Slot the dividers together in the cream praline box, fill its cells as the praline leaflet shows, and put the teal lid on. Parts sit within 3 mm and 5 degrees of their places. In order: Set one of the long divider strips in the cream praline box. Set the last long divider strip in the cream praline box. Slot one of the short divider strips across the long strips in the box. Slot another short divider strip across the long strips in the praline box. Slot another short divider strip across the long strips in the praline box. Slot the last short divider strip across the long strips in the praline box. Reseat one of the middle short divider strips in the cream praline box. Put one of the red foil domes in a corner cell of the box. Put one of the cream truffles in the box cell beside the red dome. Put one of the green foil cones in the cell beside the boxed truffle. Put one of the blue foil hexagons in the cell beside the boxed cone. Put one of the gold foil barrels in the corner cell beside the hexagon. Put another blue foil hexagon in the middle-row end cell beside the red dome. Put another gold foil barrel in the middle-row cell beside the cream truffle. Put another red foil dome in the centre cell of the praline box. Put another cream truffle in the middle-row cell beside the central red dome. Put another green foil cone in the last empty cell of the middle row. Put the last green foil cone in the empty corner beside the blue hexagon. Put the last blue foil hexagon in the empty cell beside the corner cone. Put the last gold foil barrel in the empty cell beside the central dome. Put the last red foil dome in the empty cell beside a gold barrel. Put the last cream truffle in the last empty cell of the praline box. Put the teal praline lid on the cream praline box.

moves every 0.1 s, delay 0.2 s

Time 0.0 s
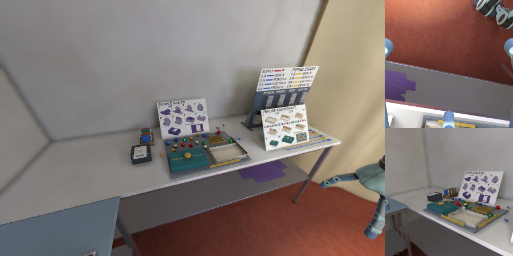C530 R624600310501600501400501500142t500418647i571541647m429541647e563516252

hold
B503500500
B510500500
B519499500
B529498500
B539498499
B547498499
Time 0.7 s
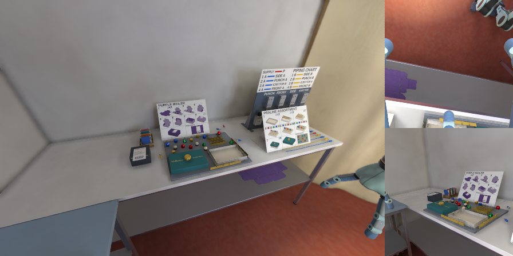C530 R624600311501600501400501500142t500418647i571541647m429541647e563516253

B554497499
B560497499
B564497499
B567497499
B569497499
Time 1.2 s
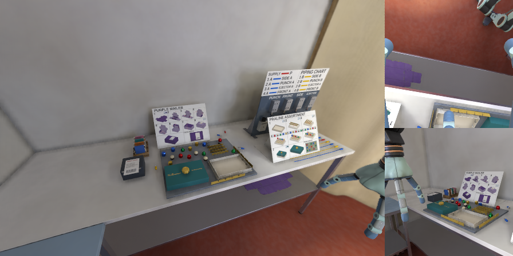C530 R624600310501600501400501500142t500418647i571541647m429541647e562516252

B569497499
B567496500
B564496500
B562497499
B555498499
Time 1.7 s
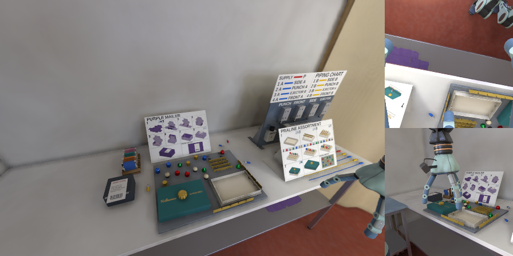C530 R624600311501600501400501500142t500418647i571541647m429541647e563516252

B549498499
B541498499
B534498500
B524499500
B514499500
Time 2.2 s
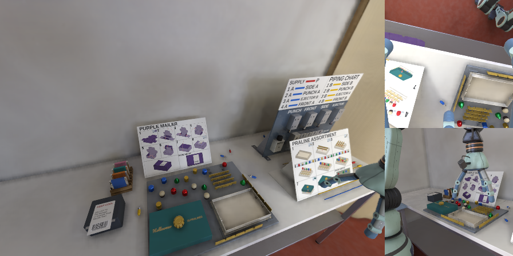C530 R624600310501600500400501500142t500418647i571541647m429541647e562516252

hold
hold
hold
hold
hold
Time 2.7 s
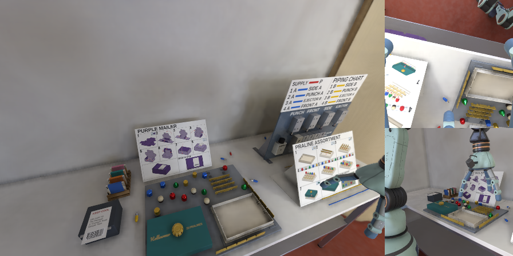C530 R624600311501600501400501500142t500418647i571541647m429541647e563516253

hold
hold
R495500506500502500500t500508500i493496500m507496500
R490500512499505500500t500512500i490494500m510494500
R487500515499510501500t500511500i490494500m510494500
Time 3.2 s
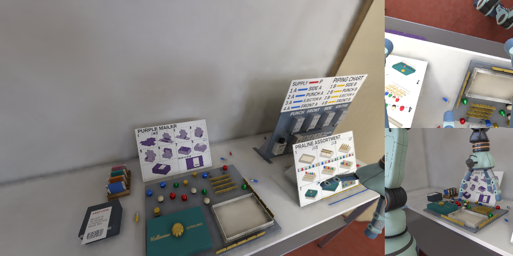C530 R624600312501600501400501501142t500420647i569540647m431540647e562516253

R486500516500515501500t500509499i491495499m509495499
R486500517500518500500t500506500i491495500m509495500
R486500516500519500500t500505500i490495500m509495500
R486501516500519500500t500505500i490494500m510494500
R487502516500519500500t500507500i490494500m510494500
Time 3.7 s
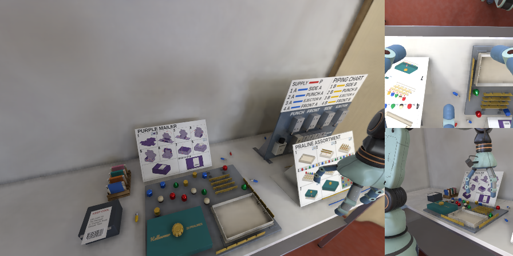C530 R616600320500600500404500529110t500435647i554531647m446531647e563517255

R487502516501519500500t500508500i490494500m510494500
R487502515501519500500t500508500i490494500m510494500
R486503515500519500500t500508500i490494500m510494500
R487504515500519500500t500508500i490494500m510494500
R487504515500519500500t500509500i489494500m511494500
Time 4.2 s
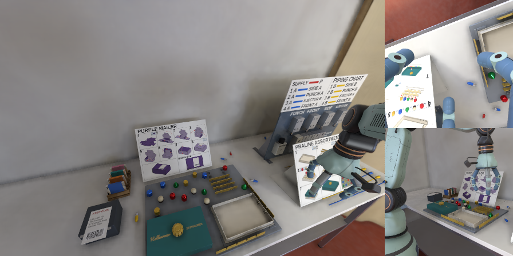C530 R609601329500600500420500560080t500446647i539522647m461522647e563518258

R487505515500518500500t500511500i489494500m511494500
R487506515500519500500t500512500i489494500m511494500
R488506515500519500500t500512500i489494500m511494500
R488506515501519500500t500512500i495497500m505497500
R488507514501519500500t500513500i495497500m505497500
